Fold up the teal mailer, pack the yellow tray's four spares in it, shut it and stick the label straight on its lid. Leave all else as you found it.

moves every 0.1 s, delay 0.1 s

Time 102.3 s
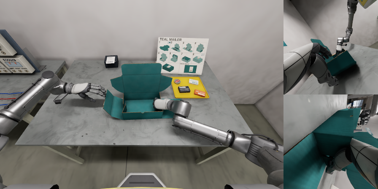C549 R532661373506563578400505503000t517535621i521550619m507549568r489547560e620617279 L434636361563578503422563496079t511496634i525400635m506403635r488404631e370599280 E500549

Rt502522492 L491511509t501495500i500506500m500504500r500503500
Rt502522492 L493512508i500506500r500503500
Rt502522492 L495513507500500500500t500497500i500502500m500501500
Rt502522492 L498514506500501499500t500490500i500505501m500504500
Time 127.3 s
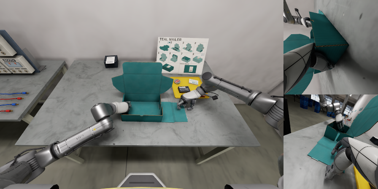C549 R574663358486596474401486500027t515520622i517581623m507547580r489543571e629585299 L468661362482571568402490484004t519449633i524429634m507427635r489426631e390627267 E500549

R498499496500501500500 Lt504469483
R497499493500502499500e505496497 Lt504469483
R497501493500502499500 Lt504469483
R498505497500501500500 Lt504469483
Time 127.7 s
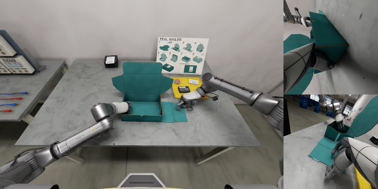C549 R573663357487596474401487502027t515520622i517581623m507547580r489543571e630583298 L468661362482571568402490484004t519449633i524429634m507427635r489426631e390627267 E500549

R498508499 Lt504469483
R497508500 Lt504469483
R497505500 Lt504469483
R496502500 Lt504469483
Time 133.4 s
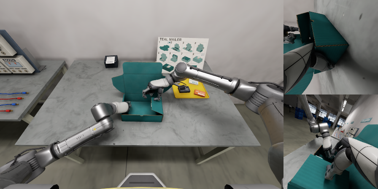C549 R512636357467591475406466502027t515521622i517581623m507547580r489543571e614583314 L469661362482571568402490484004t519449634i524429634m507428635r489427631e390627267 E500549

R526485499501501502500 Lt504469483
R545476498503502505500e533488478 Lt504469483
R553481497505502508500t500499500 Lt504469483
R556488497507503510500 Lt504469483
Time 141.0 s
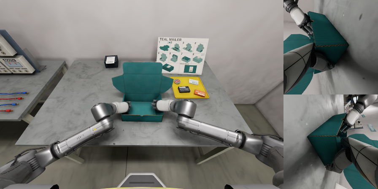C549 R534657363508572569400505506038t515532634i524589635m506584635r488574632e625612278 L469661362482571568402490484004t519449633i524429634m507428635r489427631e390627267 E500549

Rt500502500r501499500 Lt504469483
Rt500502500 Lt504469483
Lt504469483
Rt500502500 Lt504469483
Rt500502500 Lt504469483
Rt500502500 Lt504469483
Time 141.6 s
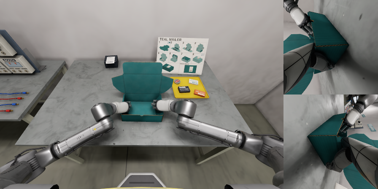C549 R534657363508572569400505507035t516535634i524589635m506584635r489575632e625612278 L469661362482571568402490484004t519449633i524429634m507428635r489427631e390627267 E500549

Rt500502500 Lt504469483
Rt500502500 Lt504469483
Rt500502500 Lt504469483
Rt500502500 Lt504469483
Rt500502500 Lt504469483
Rt500502500 Lt504469483
Rt500502500 Lt504469483
Rt500502500 Lt504469483
Lt504469483
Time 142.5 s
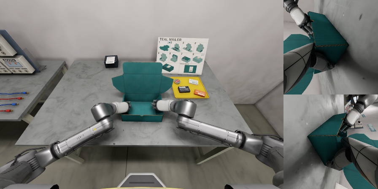C549 R534657363508572569400505507030t517540634i524589635m506584635r489575632e625612278 L469661362482571568402490484004t519449633i524429634m507428635r489427631e390627267 E500549

Rt500502500 Lt504469483
Lt504469483
Rt500502500 Lt504469483
Rt500502500 Lt504469483
Rt500502500 Lt504469483
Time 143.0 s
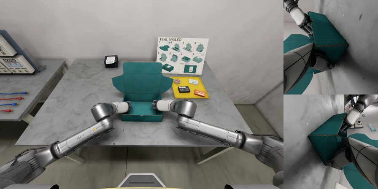C549 R534657363508572569400505507028t517542634i524589635m506584635r489575632e625612278 L469661362482571568402490484004t519449633i524429634m507428635r489427631e390627267 E500549

Rt500502500 Lt504469483
Rt500499499i500499500r500505499 Lt504469483
Rt501512495i500491500m500496499r500506499 Lt504469483
Rt503525488i499483498m500492498 Lt504469483
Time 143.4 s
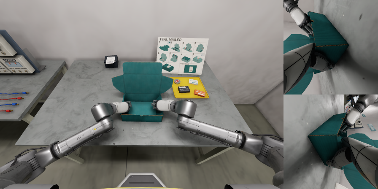C549 R535657363509572569400505507027t517543634i524589635m506584635r489577631e625612278 L469661362482571568402490484004t519449634i524429634m507428635r489427631e390627267 E500549

Rt503530485i499480497m500489498r500501500 Lt504469483
Rt503527486r500495499 Lt504469483
Rt502526486i499485497m500492498r500495499 Lt504469483
Rt502526487i499485497m499492498r500496499 Lt504469483
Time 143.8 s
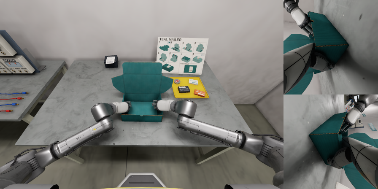C549 R535657363509572569400506507015t519549632i525581635m507579635r489578631e625612277 L468661362482571568402490484004t519449634i524429634m507428635r489427631e390627267 E500549

Rt502526487r500499500 Lt504469483
Rt502526487 Lt504469483
Rt502525487m500492498 Lt504469483
Rt502525486 Lt504469483
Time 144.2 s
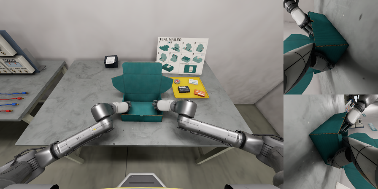C549 R535657363509572569400506507014t519550632i525581635m506578635r489576630e625612277 L468661362482571568402490484004t519449634i524429634m507428635r489427631e390627267 E500549

Rt502525486 Lt504469483
Rt502525486 Lt504469483
R497501499t502525487r500500501 Lt504469483
R498504499t501525487 Lt504469483
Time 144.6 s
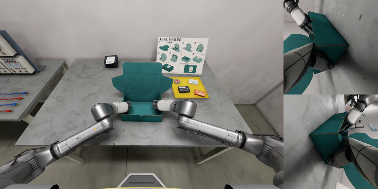C549 R535657363509572569400506507013t519550632i525580635m507578635r489576630e625612277 L468661362482571568402490484004t519449634i524429634m507428635r489427631e390627267 E500549

R498507499t501525487r500501500 Lt504469483
R499510499t501525487r500503500 Lt504469483
R499510499t501525487 Lt504469483
Rt501526487m500493498r500496499 Lt504469483
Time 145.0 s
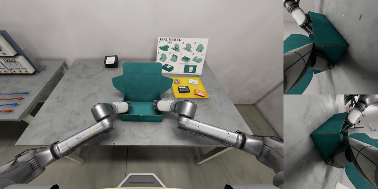C549 R536658364509571570400505507010t519551632i524577634m506576634r489578631e625613277 L468661363482571568402490484004t519449634i524429634m507428635r489427631e390627268 E500549

Rt503526486i499488497r500496499 Lt504469483
Rt503526486r500496499 Lt504469483
Rt503526486r500498500 Lt504469483
Rt503526486 Lt504469483
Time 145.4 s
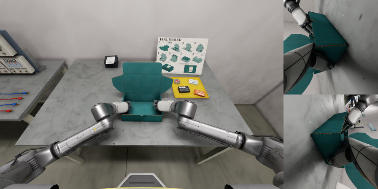C549 R536658364509571569400505507009t519551632i524576634m506576634r489575631e625613277 L468661363482571568402490484004t519449634i524429634m507428635r489427631e390627268 E500549

Rt503526486 Lt504469483
Rt503526486r500500501 Lt504469483
Rt503526486 Lt504469483
Rt503526486r500501500 Lt504469483
Rt503526486r500502500 Lt504469483
R499508499500499501500t503526486 Lt504469483
R499510499501497502500t503526486r500499500 Lt504469483
R499512499502497503500t503526486r500497499 Lt504469483
R500514498502496503500t503527486 Lt504469483
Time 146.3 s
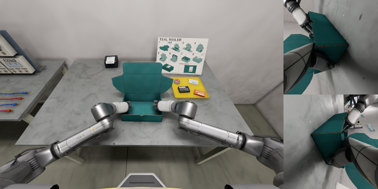C549 R536659364506571570400503506009t519550632i524576634m506575634r489576631e626613276 L469661363482571568402490484004t519449633i524429634m507428635r489427631e390627268 E500549

R500515498502496502500t503527486r500501500 Lt504469483
Rt503527485 Lt504469483
Rt503528485r500501501 Lt504469483
Rt503528485r500499500 Lt504469483
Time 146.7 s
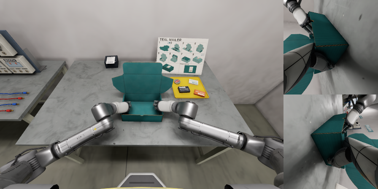C549 R536659364505571570400502505008t519550632i524573634m506573633r489576631e626612277 L469661363482571568402490484004t519449633i524429634m507428635r489427631e391627268 E500549

Rt503528485 Lt504469483
Rt503528485r500501500 Lt504469483
Rt503528485 Lt504469483
Rt503528485 Lt504469483
Rt503528485r500499500 Lt504469483
Rt503528485 Lt504469483
Rt503527485m500497499 Lt504469483
R501516499t503525487i500493499r500501500 Lt504469483
R501518499t502524488i500494499m500498500r500502500 Lt504469483
R501519499t502524488 Lt504469483
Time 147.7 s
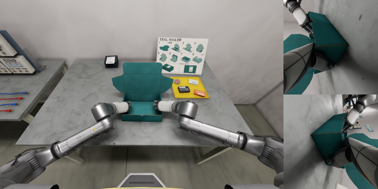C549 R536659364505572570400502505007t519550632i524573634m506573633r489576631e626612277 L469661363482571568402490484004t519449633i524429634m507427635r489427631e391627268 E500549

Rt502523489r500499500 Lt504469483
R501518499t502523489i500495499r500497499 Lt504469483
Rt502523489 Lt504469483
Rt502523489i500496499r500501500 Lt504469483
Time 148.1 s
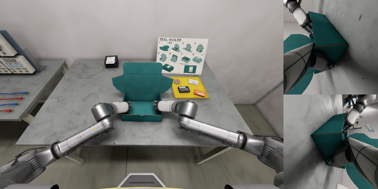C549 R536659364505572569400502505007t518549633i524572634m506573634r489575631e626612278 L469661363482571568402490484004t519449633i524429634m507427635r489427631e391628268 E500549

Rt502523489r500501501 Lt504469483
Rt502523489 Lt504469483
Rt502523489 Lt504469483
Rt502523489r500501500 Lt504469483
Rt502523489r500502500 Lt504469483
Rt502524488 Lt504469483
R501515500t503528485i499493498m500498499r500499500 Lt504469483
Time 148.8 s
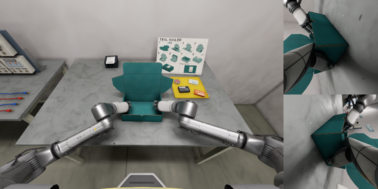C549 R536659364505573569400502505007t518549633i524572634m506572634r489577631e626612278 L469661363482571568402490484004t519449633i524429634m507427635r489427631e391627268 E500549

R501513500t503529485r500496499 Lt504469483
R501510499t503529485r500497499 Lt504469483
R501508499t503528485m500498499r500501500 Lt504469483
R501505499t503528485r500503501 Lt504469483
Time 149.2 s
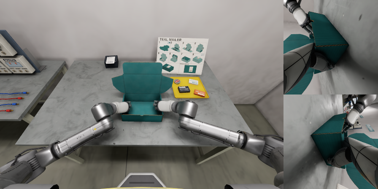C549 R536659363505572569400502505006t519550633i524572634m506572633r489574630e626612277 L469661363482571568402490484004t519449633i524429634m507428635r489427631e391627268 E500549

R500503499t503528485r500502501 Lt504469483
R500502499t503528485r500499500 Lt504469483
Rt503527485 Lt504469483
Rt503527485r500500499 Lt504469483
Rt503527485m500497499r500502500 Lt504469483
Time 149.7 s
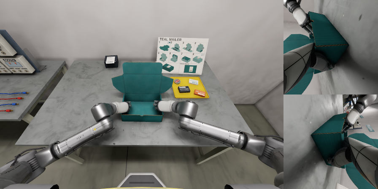C549 R536659363505572569400502505006t519550632i524572634m506573633r489575631e626612276 L469661362482571568402490484004t519449633i524429634m507428635r489427631e390627267 E500549

Rt503527485r500501500 Lt504469483
Rt503527485r500497500 Lt504469483
Rt503527485 Lt504469483
Rt503527485r500499500 Lt504469483
Rt503527485r500504501 Lt504469483
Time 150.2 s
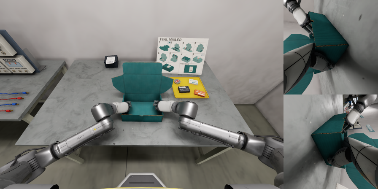C549 R536659363505572569400502505006t519550632i524572634m506573633r489573631e626612276 L469661362482571568402490484004t519449633i524429634m507428635r489427631e391627267 E500549

Rt503527485 Lt504469483
Rt503526486 Lt504469483
R500505499t502521490i500496499m500499500r500499499 Lt504469483
R500508499t501517492i500498499m499500500r500498499 Lt504469483
R500512499t501515493i500500499m500501500 Lt504469483
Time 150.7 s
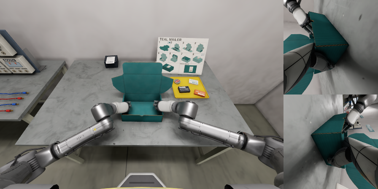C549 R536659363505572569400502505007t519550633i524573634m506573634r489577631e626612276 L469661362482571568402490484004t519449633i524429634m507428635r489427631e391627267 E500549

R500515499t501513494i500501500m500502500r500499500 Lt504469483
R501518500t501513495i500502501 Lt504469483
R502520500t501512495 Lt504469483
R502521500t501512495i500501500r500501500 Lt504469483
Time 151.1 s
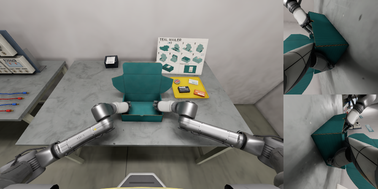C549 R535660364504573569400501505012t518547633i524576634m506575634r489575631e626612278 L469661363482571568402490484004t519449633i524429634m507427635r489427631e391628268 E500549

Rt501513495 Lt504469483
Rt501513495m500501501 Lt504469483
Rt501513495 Lt504469483
Rt501513495r500499500 Lt504469483
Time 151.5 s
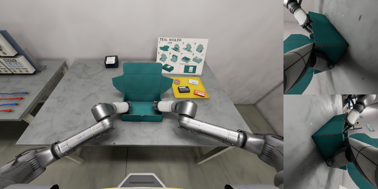C549 R535660363504574567400501504014t518546634i524576634m506576634r489576631e627611279 L469661363482571568402490484004t519449633i524429634m507427635r489427631e391628268 E500549

Rt501512495 Lt504469483
Rt501512495 Lt504469483
Rt501512495i500501500r500501500 Lt504469483
Rt501513495 Lt504469483
Rt501513495 Lt504469483
Rt501512495r500499500 Lt504469483
Rt501512495 Lt504469483
Rt501512495 Lt504469483
Rt501512496r500501500 Lt504469483
Rt501513496 Lt504469483
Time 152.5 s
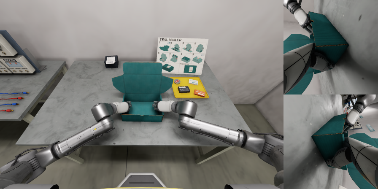C549 R535660363504575567400501504015t518546634i524577634m506576635r489576631e627611279 L469661363482571568402490484004t519449633i524429634m507427635r489427631e391628268 E500549

Rt501513496 Lt504469483
Rt501513495r500499500 Lt504469483
Rt501512495 Lt504469483
Rt501512495 Lt504469483
Rt501512495r500501500 Lt504469483
Rt501512495 Lt504469483
Rt501512495 Lt504469483
Rt501512495r500499500 Lt504469483
Rt501512495 Lt504469483
Rt501512496 Lt504469483
Rt501513496r500501500 Lt504469483
Rt501513496 Lt504469483
Rt501513495 Lt504469483
Rt501512495r500499500 Lt504469483
Rt501512495 Lt504469483
Rt501512495 Lt504469483
Rt501512495r500501500 Lt504469483
Rt501512495 Lt504469483
Rt501512495 Lt504469483
Rt501512495r500499500 Lt504469483
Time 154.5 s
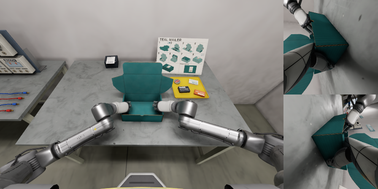C549 R535660363504575567400501504015t518546634i524577634m506576635r489575631e627611279 L469661363482571568402490484004t519449633i524429634m507427635r489427631e391628268 E500549

Rt501512495 Lt504469483
Rt501512496 Lt504469483
Rt501513496r500501500 Lt504469483
Rt501513496 Lt504469483
Rt501513495 Lt504469483
Rt501512495r500499500 Lt504469483
Rt501512495 Lt504469483
Rt501512495 Lt504469483
Rt501512495r500501500 Lt504469483
Rt501512495 Lt504469483
Rt501512495 Lt504469483
Rt501512495r500499500 Lt504469483
Rt501512496 Lt504469483
Rt501513496 Lt504469483
Rt501513496r500501500 Lt504469483
Rt501513495 Lt504469483
Rt501512495 Lt504469483
Rt501512495r500499500 Lt504469483
